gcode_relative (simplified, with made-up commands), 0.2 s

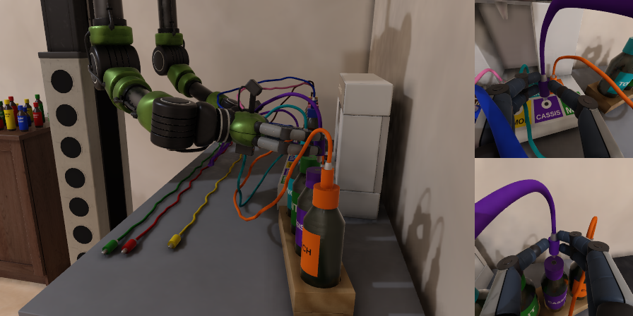R 531 -464 247, 97 -24 -10, -23 -97 8, 11, tips 0 -15 145, 12 13 146, -12 14 147. L 496 -117 149, 92 -33 -23, -35 -93 -7, 10, tips 0 -1 144, 12 -28 146, -12 -29 147. Base. Camera 483 -1061 396, -13 95 -29, 99 13 0

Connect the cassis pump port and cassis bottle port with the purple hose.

T1 G91 G1 X0.0 Y0.0 Z0.0 A0.0 B0.0 C0.0 S0.0
T2 G91 G1 X-4.6 Y3.4 Z4.2 A-0.6 B3.0 C0.2 S0.0
